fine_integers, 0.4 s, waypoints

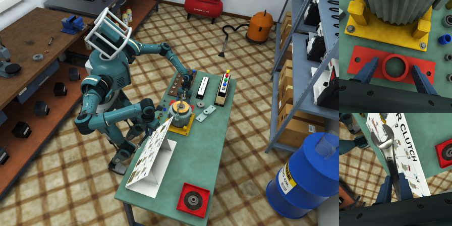R 430 -346 1101, 0 0 -100, 98 -20 0, 17. L 478 212 782, -1 -50 -87, -100 0 1, 74. Base. Camera 737 -1047 2150, -18 63 -76, 95 32 4
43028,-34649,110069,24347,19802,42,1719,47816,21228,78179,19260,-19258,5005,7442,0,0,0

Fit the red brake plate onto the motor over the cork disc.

43027,-34646,110145,24349,19801,43,0,47786,21241,78175,19281,-19250,5017,3450,0,10,1
